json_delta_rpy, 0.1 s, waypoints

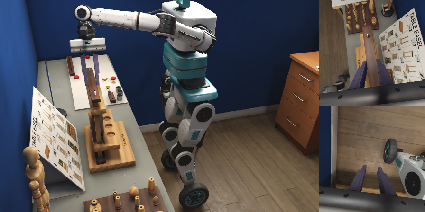R 20 -341 467, 0 0 -100, 0 100 0, 36. L 583 381 1152, 1 34 -94, 100 -1 1, 31. Base. Camera 661 1472 1728, -26 -80 -54, -95 30 3

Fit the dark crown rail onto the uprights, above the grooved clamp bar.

{"right": {"position": {"x": 0.5, "y": 0.2, "z": 0.7}}, "left": {"position": {"x": 0.1, "y": -0.2, "z": -1.1}, "rotation": {"roll": -0.1, "pitch": 0.3, "yaw": -0.1}, "grip": 0.17}}
